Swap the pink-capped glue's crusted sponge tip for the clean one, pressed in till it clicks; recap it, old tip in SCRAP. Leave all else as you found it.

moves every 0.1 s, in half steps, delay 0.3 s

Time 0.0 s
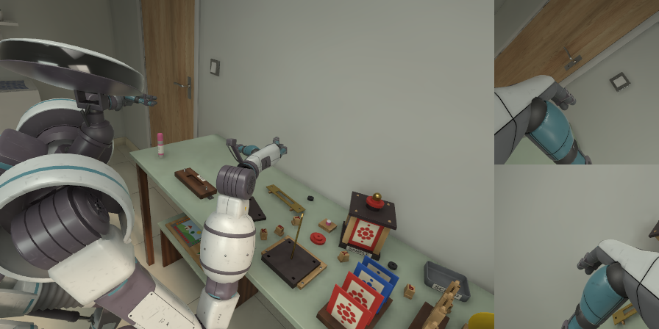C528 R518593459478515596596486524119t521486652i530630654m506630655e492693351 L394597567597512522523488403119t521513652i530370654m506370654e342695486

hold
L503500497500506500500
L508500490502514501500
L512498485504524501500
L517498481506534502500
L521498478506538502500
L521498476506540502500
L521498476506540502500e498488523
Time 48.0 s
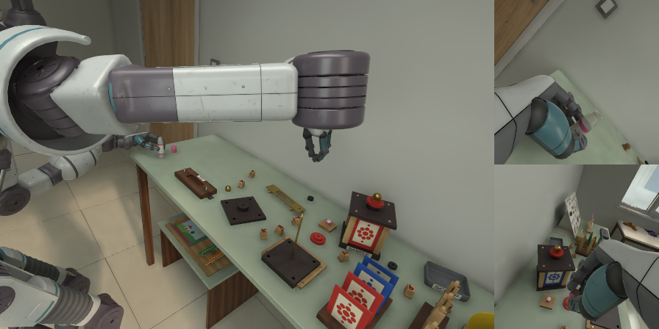C528 R571593452522597510559495419007t521542653i534570655m509569654e536525355 L404649554593517466466500406020t522463653i534422654m509422655e301658444

R592500433494490492500
R592500431494488494500
R594496432496488494500
R594502432496490494500
R593508435496490494500i498492497
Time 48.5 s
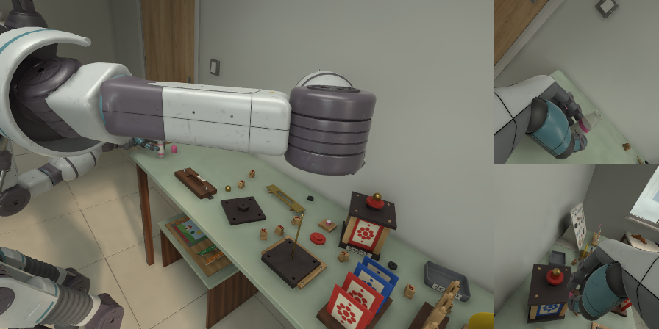C528 R597593432525597507567488427007t521542653i534570655m509569654e532535339 L404649554592518466466500406020t522463653i534422654m509422654e300659444

R594512438495488496500
R596518438494488498500
R597522441496488501500
R598524444495488502500
R598526444495486502500
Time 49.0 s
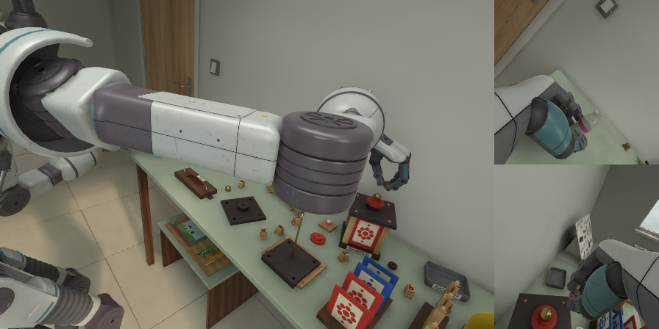C528 R621596415526597505574484434007t521542653i534570655m509568654e529541330 L404649554592517466466500406020t522463653i534422654m509422654e300659444

R598528444495486502500
R597530443495488502500
R593534448495490502500e512486532
R586542454496490501500
R571556466498492499500
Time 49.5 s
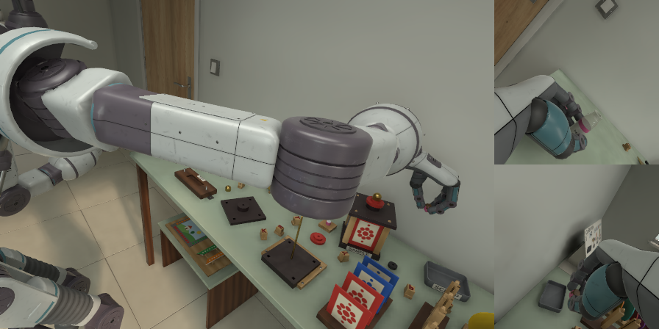C528 R644602401521598503581484443007t521542653i534570655m509568654e530541333 L404649554592517466466500406020t522463653i534422654m509422654e300659444

R555576475498494499500
R538590488
R526600499
R516590503
R511568504t503510497
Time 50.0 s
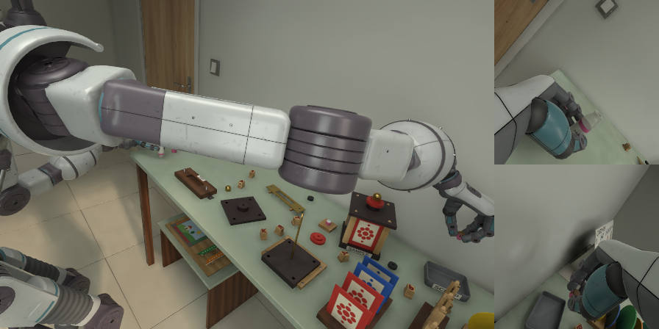C528 R662617391519598501585484449007t521542653i534570655m509568654e535541345 L404649554593517466466500406020t522463653i534422654m509422654e301658444

R506538502e504520518
hold
hold
R499500502
hold
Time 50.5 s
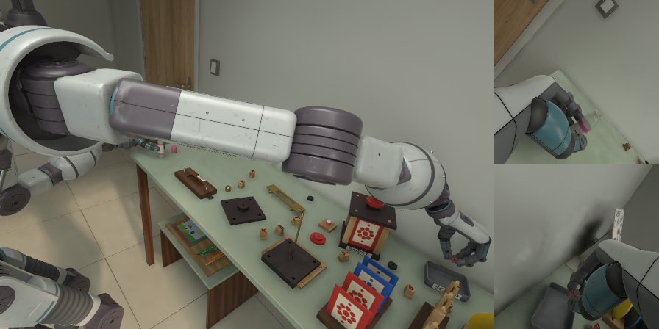C528 R666635391519598501585484449007t522542653i534570655m509568654e536545353 L404649554592518466466500406020t522463653i534422654m509422654e301658444

hold
R517538500
R530574498
R529588502
R516576502
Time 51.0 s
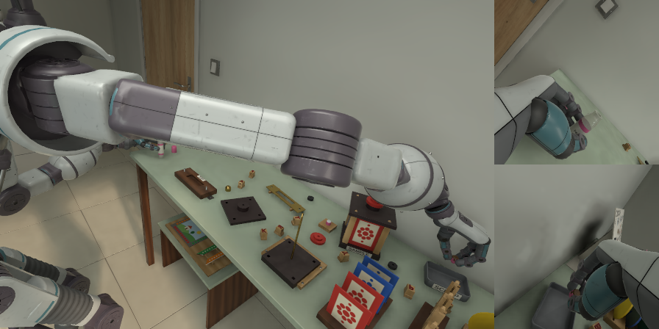C528 R666635392520598501585484449007t522542653i534570655m509568654e537547355 L404648554592517466466500406020t522463653i534422654m509422654e301658444

R504556499
R501536498
R500518500
hold
hold
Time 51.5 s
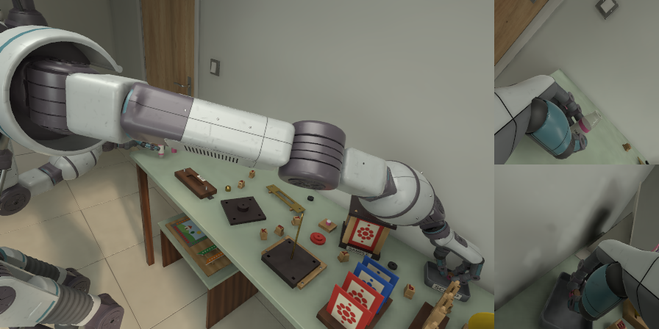C528 R671654391519598501585484449007t522542653i534570655m509568654e538558369 L404649554592518466466500406020t522463653i534422654m509422654e301658444

hold
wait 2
R500498500
hold
hold
R498500499
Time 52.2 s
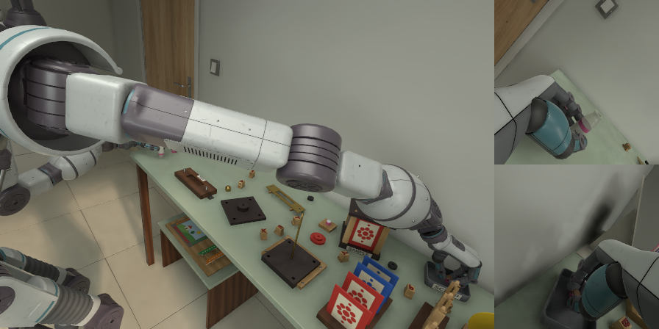C528 R671655391519598501585484449007t522542653i534570655m509568654e538559369 L404649554592517466466500406020t522463653i534422654m509422654e301658444

hold
hold
R501500498499498502500t501505499i499496499m500499500
Rt500499500i500499500m500499500
Ri500501500m500501500
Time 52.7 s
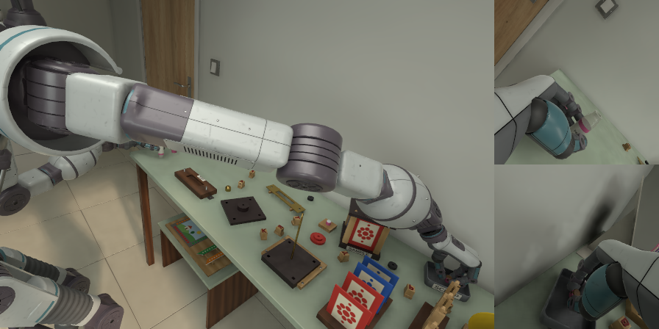C528 R670655391519598501585484449007t522542653i534570655m509568654e538558369 L404649554592517466466500406020t522463653i534422654m509422654e301658444

hold
Rt500500499i500501500m500502500 Lt501475492i498514495m499512495
Rt500499500i500501500m500502500
Rt500495500i499505499m500506500
R500496500t500494500i500509499m500510500
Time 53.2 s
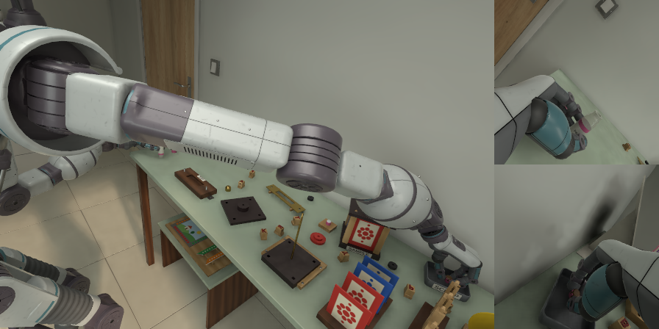C528 R670655391519598501585484450010t522540653i535572656m509570655e538558369 L404649554592517466466500406020t522463653i534422654m509422654e301658444

R500476500t500496500i499506499m500507500
R500448500t500500501m500503500
R494420500t500502500i500499500
R487402500500502500500t500503500
R478392501
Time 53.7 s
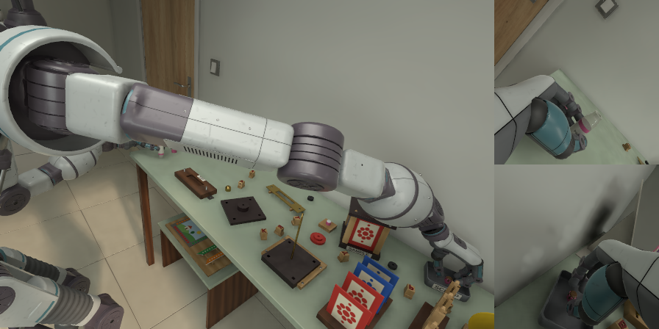C528 R671650391519598501585484450023t521535653i534579654m509579655e538555366 L404649554592517466466500406020t522463653i534422654m509422654e301658444

R471394505503504499500t500501500
R460400511506512496500
R450406521506520494500
R440412532510528491500
R435418539512534489500e489482466
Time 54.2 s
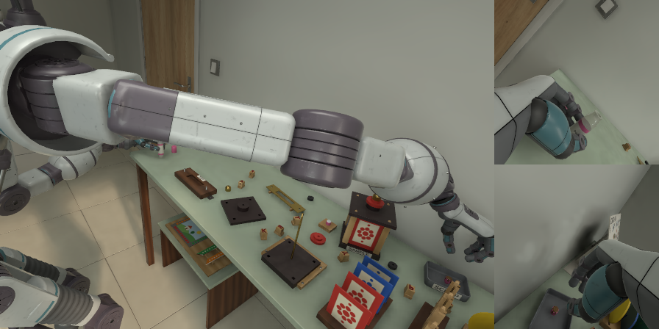C528 R663621392522598502581483444020t521538653i534578654m509579655e535543347 L404648554593517466466500406020t522463653i534422654m509422654e301658444

R433422540512536489500
R433426540512536491500
R432440544513536494500
R430454547515536495500
R428474553515536499500
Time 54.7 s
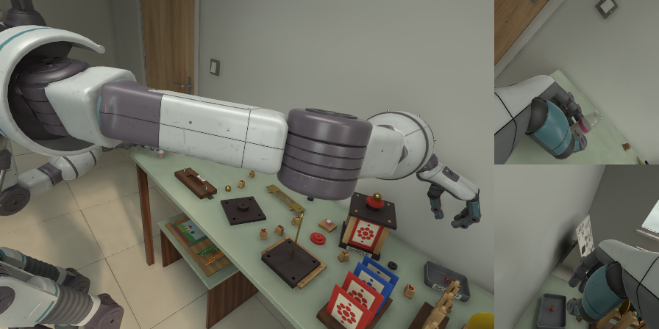C528 R648601401532595504562482423020t521538653i534578654m509579655e532540338 L404648554593517466466500406020t522463653i534422654m509422654e301658444

R424490558516536502500
R421502561518536504500e512486538
R421506561517538506500e513482543
R423506562517538506500
R421508561517536506500
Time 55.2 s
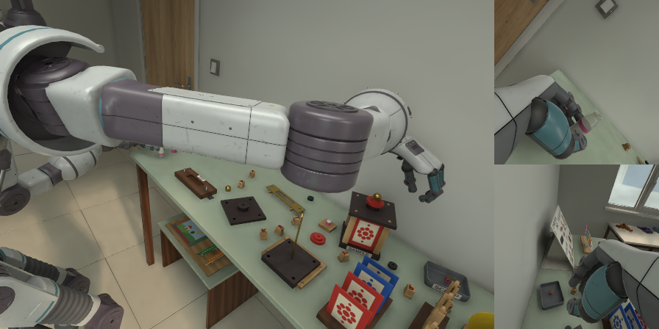C528 R629594414537593508534494406020t521538653i534578654m509579655e534538343 L404648554592517466466500406020t522463653i534422654m509422654e301658444

R421508561520536505500
R421510561520536505500
R424512558516534508500
R429516558511532510500
R435528553507528517500e510492556
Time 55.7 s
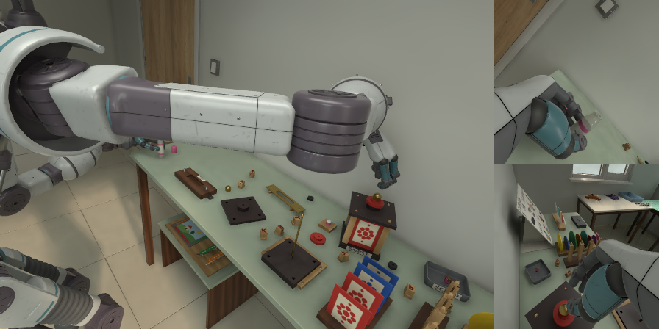C528 R609596430538592511502512401020t521538653i534578654m509579655e536536352 L404648554592517466466500406020t522463653i534422654m509422654e301659444

R441540551502524524500
R447552547498520531500
R453564543493516538500
R461570537491512537500e505514576
R470578532492510533500e504506580
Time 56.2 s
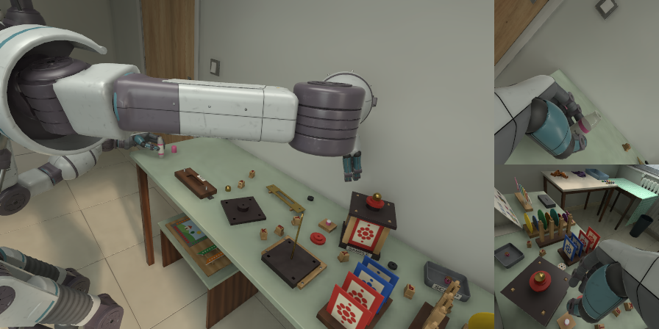C528 R591605444523597507474513404020t521538653i534578654m509579655e538535365 L404648554593517466466500406020t522463653i534422654m509422654e301658444

R480582521493508525500e501514564
R493586513496506518500e498524552
R506598502
R514602496
R513592492
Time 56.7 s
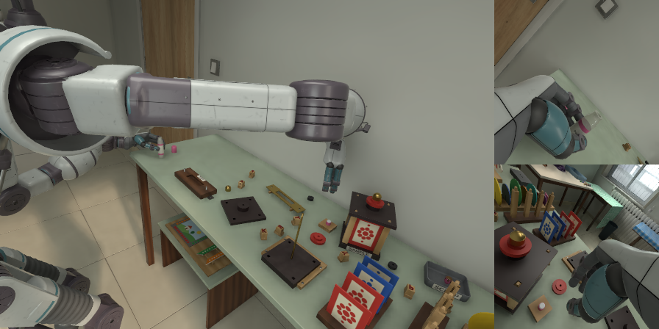C528 R584624449501600500466500406020t521538653i534578654m509579655e539539384 L404649554592517466466500406020t522463653i534422654m509422654e301658444

R510568495
R507534498
R503512499
hold
hold
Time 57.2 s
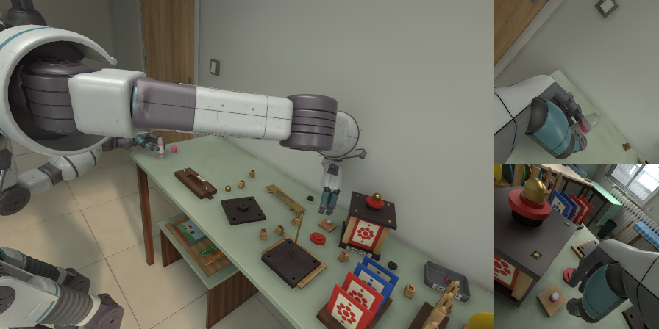C528 R587644448500600500465500406020t521538653i534578654m509579655e539548390 L404648554592518466466500406020t522463653i534422654m509422654e301658444

R508508496t500499500i500501500m500501500
R515518495
R522528491
R524534492
R517536493
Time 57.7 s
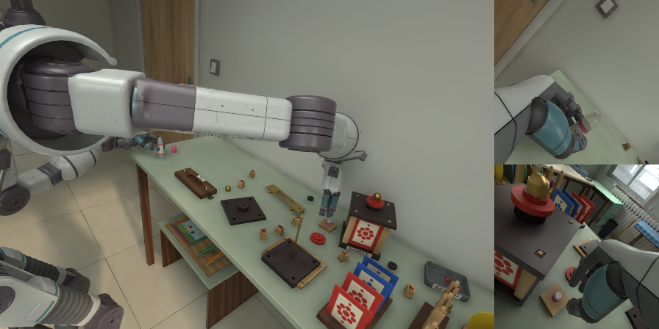C528 R589645448500600500465500406021t521537653i534579654m509579655e538549390 L404648554592517466466500406020t522463653i534422654m509422654e301658444

R507532498
R501526498
R500520500
R500514500
R500508500
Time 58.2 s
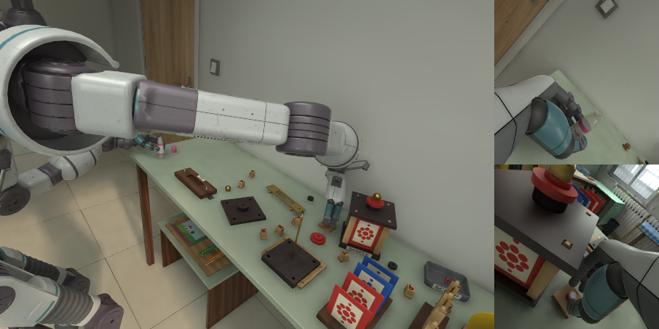C528 R592654446500600500466500406022t521537653i534579654m509579655e538553394 L404649554592518466466500406020t522463653i534422654m509422654e301658444

hold
hold
R500500500t500503500i500497500m500496500
R500496500t500505500i500495500m500495500
Rm500495500
R500498500t500504500i500495500m500495500
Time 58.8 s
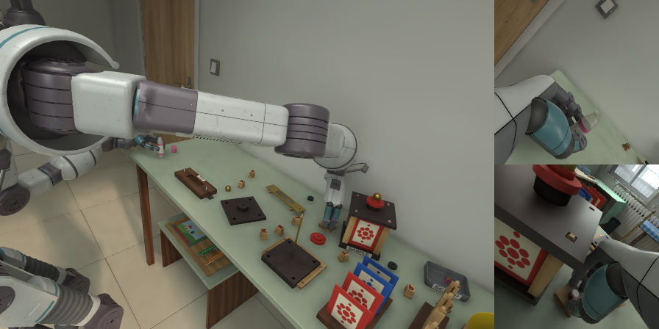C528 R592655446501600500466500406022t521537653i534579654m509579655e538554394 L404648554593517466466500406020t522463653i534422654m509422654e301658444

R500502500t500504500i500495500m500495500
Rt500499500i499500500m500495500
Rm500495500
Rm500495500
Rt500504499i500498499m500500499
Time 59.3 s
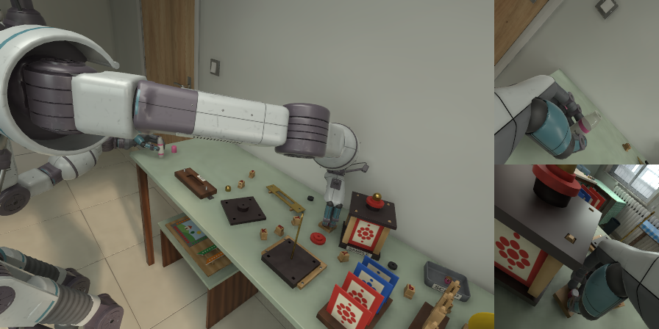C528 R592655446500600500466500406010t521542654i534573655m509571655e538554394 L404648554592517466466500406020t522463653i534422654m509422654e301658444

Rt500509498i500496499m500499498
Rt500508498
hold
Rt501507498i499496499m500497499
R500496500
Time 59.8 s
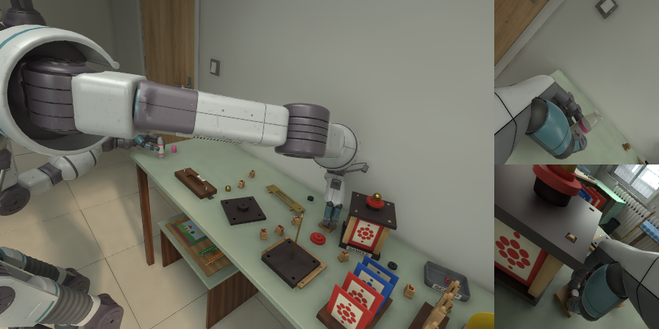C528 R592655446500600500466500406008t521542653i534573654m509569654e538554394 L404648554592517466466500406020t522463653i534422654m509422654e301658444

R500490500
R500476500e503480497
R497462501e504474489
R489446507501500496500
R474440512505500491500
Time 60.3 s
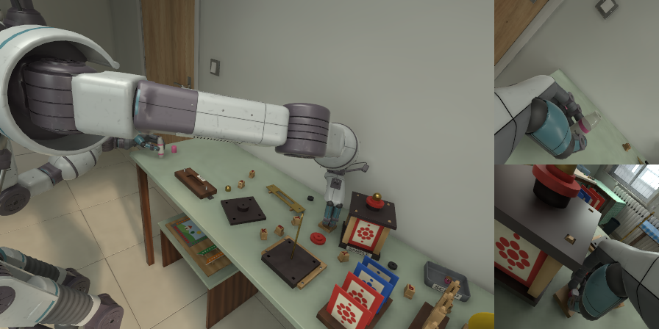C528 R592654446500600500466500406008t521543653i534573655m509569654e538552393 L404649554592517466466500406020t522463653i534422654m509422654e301658444

R446436527510498482500
R421440538514496473500i499495499
R410446545514496471500t501508498
R413454543513496475500t501509498i499494498m499496498e500476464
R416466545512496485500e500478489
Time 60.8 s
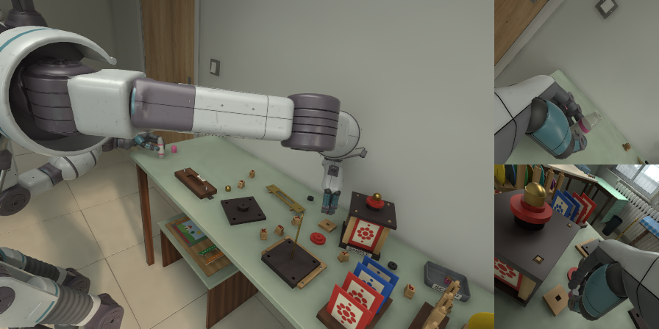C528 R585639450510599505467508406008t521543653i534573655m509569654e539543381 L404649554592517466466500406020t522463653i534422654m509422654e301659444

R415476548510496491500
R414486550505498498500m500497499
R412492550503496503500
R412494552502496507500
R410494551502496507500e498492542
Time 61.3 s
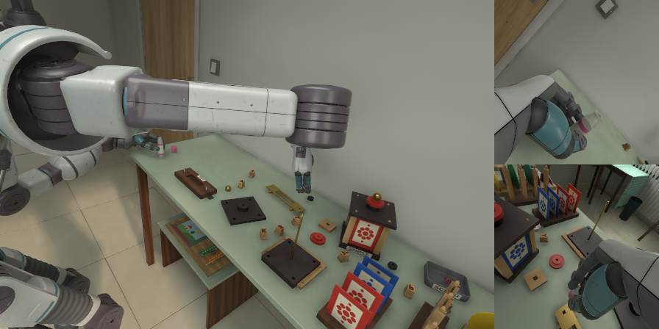C528 R561629464528595516473524407006t521543653i534573655m509568654e539539378 L404648554593517466466500406020t522463653i534422654m509422654e301658444

R410494551502496505500
R412492550502496505500
R412496550502496507500t502507498m500499499
R414494552502496505500t502508497m500498499
R412494552502496505500t502509497e492494559
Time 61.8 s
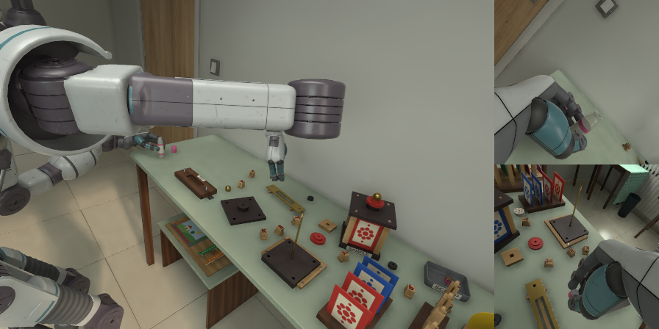C528 R537627477523595519476525406007t521543653i534573655m509568654e539538389 L404648554592517466466500406020t522463653i534422654m509422654e301658444

R412492552502496505500t501506499i499495499m500499500e489492560
R412492552502494505500t501507499e488496559
R412492550502494505500t501506499e485500560
R412496550502496505500i499495498e484500562
R412494550502496505500e482500564
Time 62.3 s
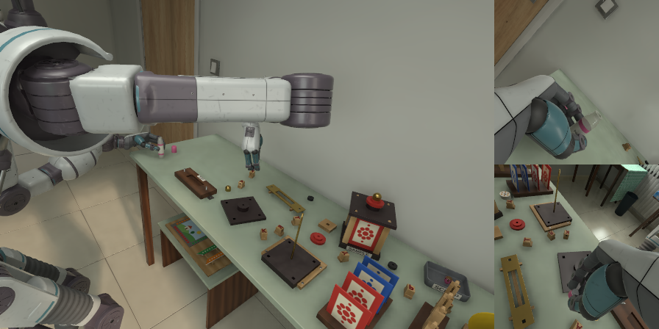C528 R514625491519596522479526406007t521543653i534573655m509568654e536537405 L404648554592517466466500406020t522463653i534422654m509422654e301658444

R412494550502496505500e480502563 Lt502474491i497515495
R412490552504496506500e475500565
R410496551502496505500e472502568
R412494552502494505500e470502568
R412496550502494505500e468504567
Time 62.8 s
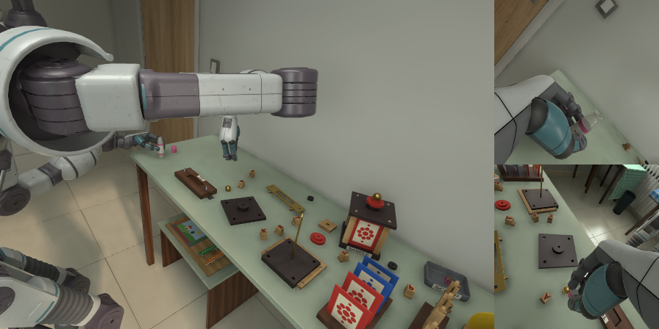C528 R493623502515596524481527406007t521543653i534573655m509568654e531537422 L404648554592517466466500406020t522463653i533422654m509422654e301658444

R412492550504496506500e466502566
R411492549504496506500e461502567
R412492552502496505500e460504566
R412492552502496505500e455504567
R412496550502496505500e454506564
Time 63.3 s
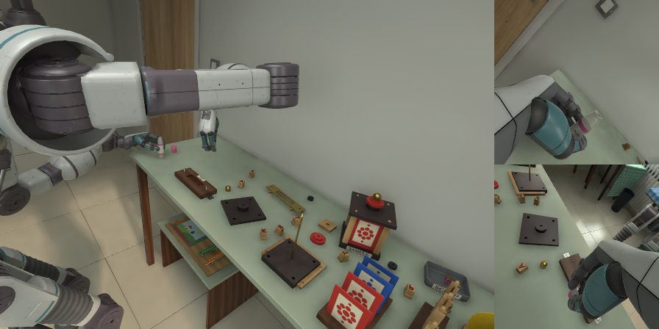C528 R470622516510596527484529406007t521543653i534573655m509568654e522538440 L404648554593517466466500406020t522463653i533422654m509422654e301658444

R412494550504496506500e450504563
R412494550502494505500
R412494550502494505500
R412494550
R414496550497496503500
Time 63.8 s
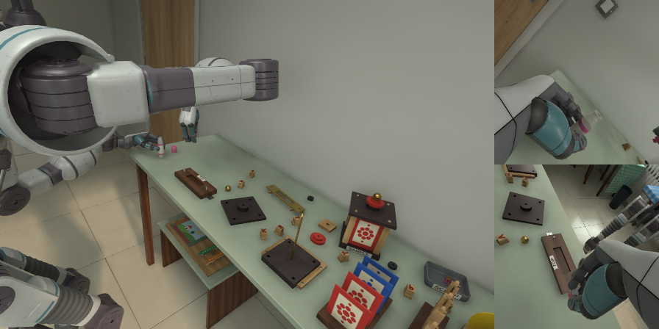C528 R446620529506595529486530406007t521543653i534573655m509568654e509539458 L404648554592517466466500406020t522463653i533422654m509422654e301658444

R416498551490496503500
R416502553482496504500
R416504553474494501500
R415510555468494501500
R419514554466494501500t502507498i499494498
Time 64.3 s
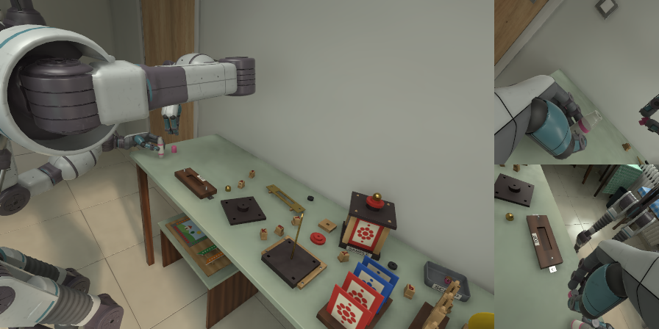C528 R422619543501597522489522403007t521543653i534573655m509568654e489542475 L404648554592517466466500406020t522463653i533422654m509422654e301658444

R445518536477496500500t502508497
R476518515t502509497i499493498m500498499
R499510502 Li498514496m500511496
Rt502505499i499495498m500499500
hold
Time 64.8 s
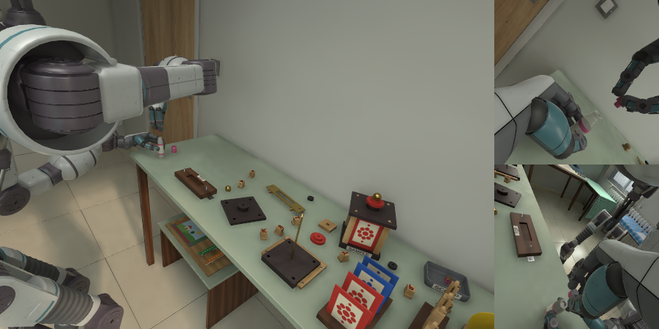C528 R405622553500600499493499400007t521543653i534573655m509568654e461549490 L403648554593517466466500406020t522463653i533422654m509422654e301658444

hold
hold
hold
R504502499
hold
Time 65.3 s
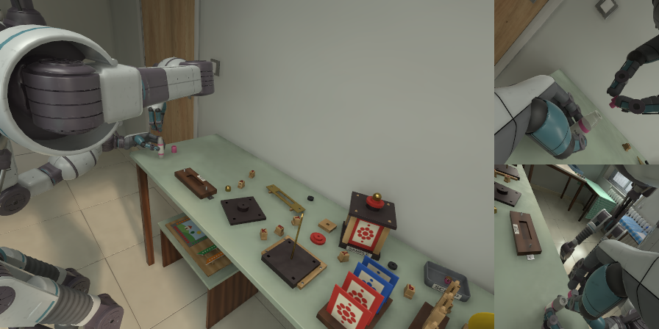C528 R405623553500600500493500400007t522543653i534572654m509568655e461549490 L404648554593517466466500406020t522463653i532422654m510422655e301658444

hold
hold
R499508502
R501518503
R501524503
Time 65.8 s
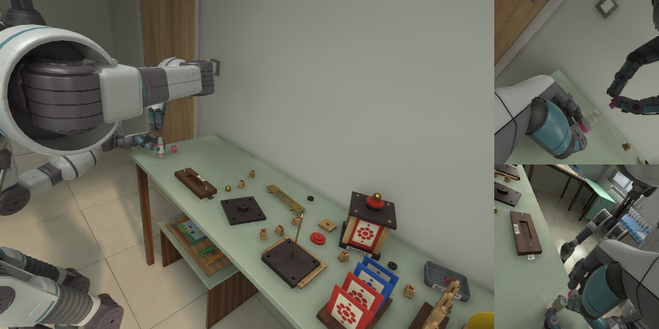C528 R406623553500600500493500400007t522543653i534572654m509568655e462549490 L404648554593517466466500406020t522463653i532422655m510422655e301658444

R500522500
R498520499
R500518500e497518501
R499514502e498524499
R500510500e500522500
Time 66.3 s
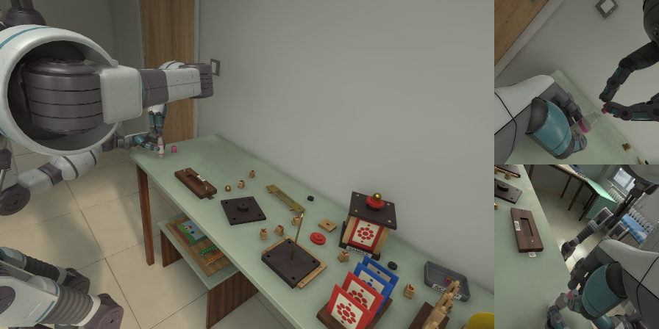C528 R406628553500600500493500400007t522543653i534572654m509568655e461552490 L404648554592517466466500406020t522463653i532422655m510422655e301658444

Re500512500
Rt502508498
Rt502509497i498494498m500499499
hold
Rt502511497i498493498m500498499
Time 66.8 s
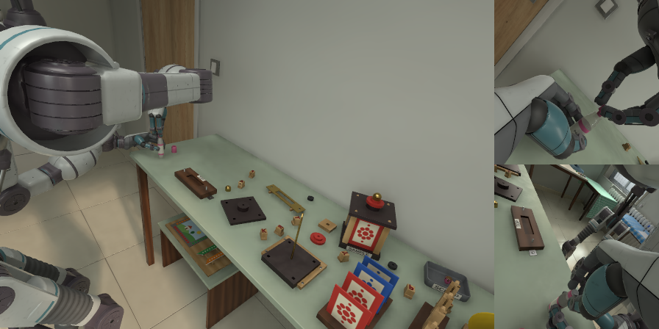C528 R406630553500600500493500400007t522543653i534572654m509568654e461556490 L404648554592517466466500406020t522463653i532422655m510422655e301658444

R500506500t503518495i498490497m499495498
R500510500t504520493i498488496m499494497
R500514500m499493497
R499516502i498486495
R499518502t503518494m500495498
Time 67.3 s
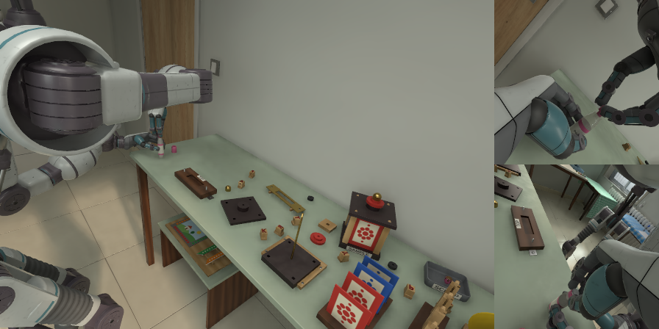C528 R406630553500600500493500400005t521545653i534573655m508567654e461556490 L404648554592517466466500406020t522463653i532422654m510422655e301658444

R499520502
R500522500
R500526500t502518494i497489496m500494497
R499528502
R499524502
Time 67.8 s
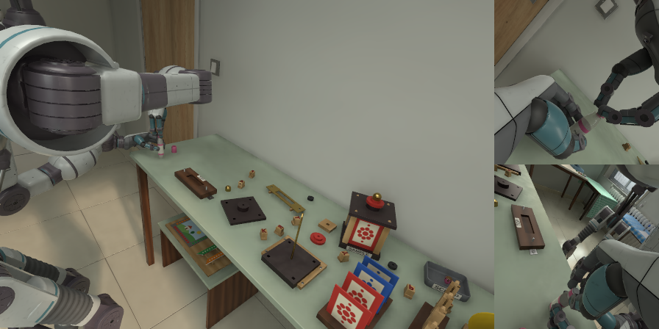C528 R406631553500600500493500400002t521546652i535573655m508565653e460557490 L404648554593517466466500406020t521463653i532422654m510422655e301658444

R500528500
R500530500
hold
hold
R499528502
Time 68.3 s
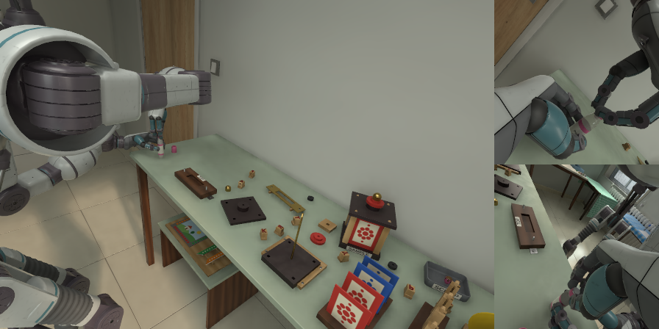C528 R406632553500600500493500400001t520546652i535573654m509563652e460558490 L404648554592518466466500406020t521463653i532422655m510422655e301658444

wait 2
R500520500
R500514500
R499506502
R499500502
R500498500
R500496500
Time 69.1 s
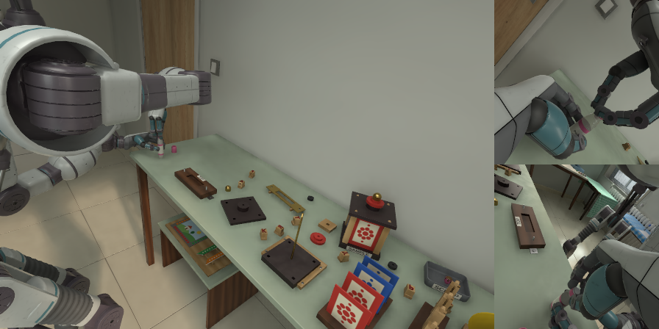C528 R406632553500600500493500400001t520546652i535573654m509562652e460558490 L404648554592518466466500406020t521463653i532422654m510422655e301658444

R500496500t503515495i497489497m500498498
Rt502512496i497490497m500498499
Rt502514495i497489496m500497498
Rt502516495i497487496m499496498
Rt502513496i498490497
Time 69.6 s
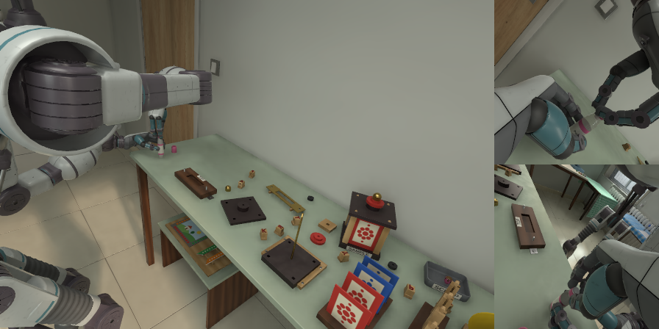C528 R406632553500600500493500400002t521546652i535574655m509563652e460557490 L404648554592518466466500406020t521463653i532423654m510422655e301658444

R498504499498502499500t501504499i499497499m500499499
R498506499t500499500i500501500m501501500
R500506500500500500500
Rt500499500i500501500m500502500
R501504498499498502500t500499500i500501500
R501500498t500497500i499503500m500505501
